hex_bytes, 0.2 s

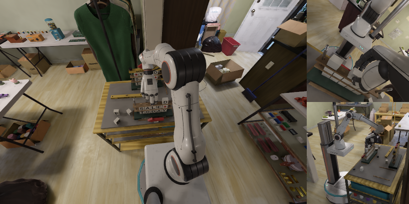R -2 596 466, 0 100 -3, 11 -3 -99, 21, tips 21 46 176, 33 89 178, 9 88 177, -15 61 79, -31 60 72. Base. Head -6 53. Camera 798, 0 80 60, 100 0 0

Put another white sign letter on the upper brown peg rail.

7FE7FF82E800800800F39800800800800800800800800800800800800800800800800800800800800
